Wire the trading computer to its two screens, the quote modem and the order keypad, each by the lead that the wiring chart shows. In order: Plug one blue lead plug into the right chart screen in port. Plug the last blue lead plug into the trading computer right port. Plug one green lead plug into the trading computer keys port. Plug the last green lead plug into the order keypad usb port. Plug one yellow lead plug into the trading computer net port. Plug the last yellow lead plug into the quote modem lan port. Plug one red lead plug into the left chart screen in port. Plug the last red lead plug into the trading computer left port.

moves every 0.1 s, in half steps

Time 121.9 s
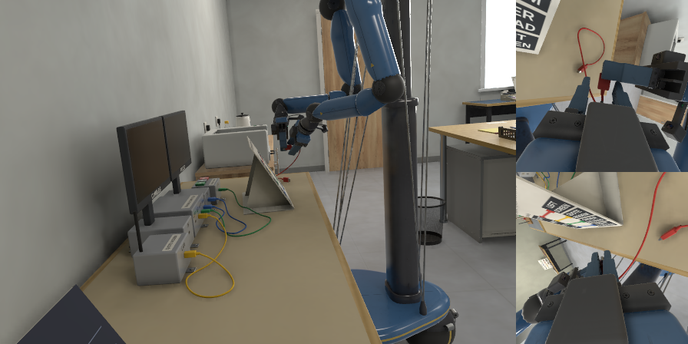C511 R520567672497570429503571570010e601515705 L527567674460564566503429570044e599511575

L500500500500500500460
hold
L502500500500500500472
L502502498
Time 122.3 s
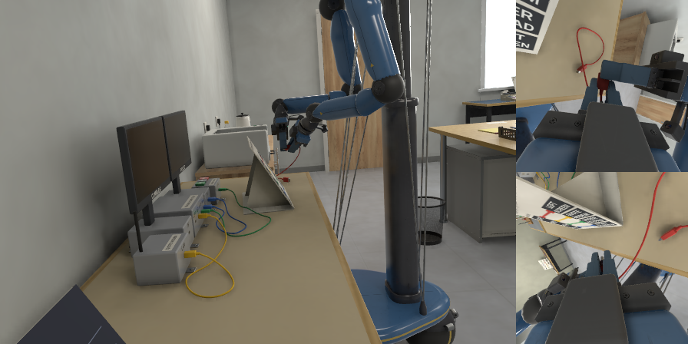C511 R520567672497570429503571570010e601515705 L527567675460563566503429570019e599511575

hold
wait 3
R500498500500500500516
hold
hold
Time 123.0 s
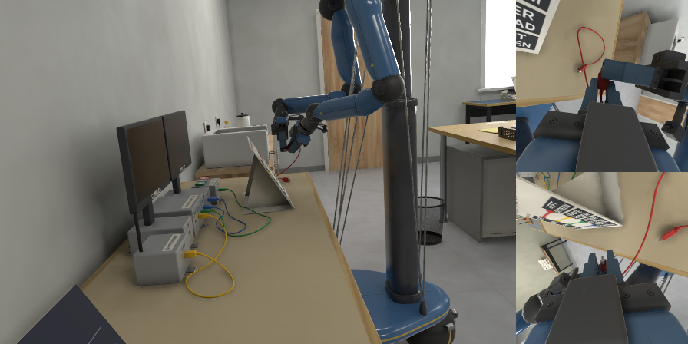C511 R520567672497570429503571570026e601515705 L527568674460564566503429570019e599511575

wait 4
R500500500
hold
hold
R499498504
R501492508
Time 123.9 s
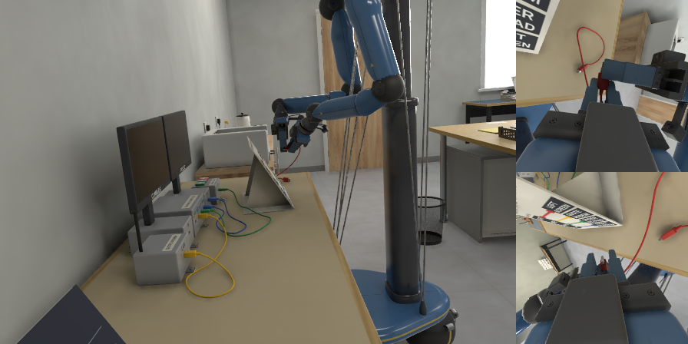C511 R520567672497570429503571570026e601515705 L527567674460564566503429570019e599511575

R501484516502500500500 L501498496498500500500
R503478529504504499500 L500496488494500499500
R502484535513512498500 L504492468484502499500
R500502533523522498500 L507484438472504499500
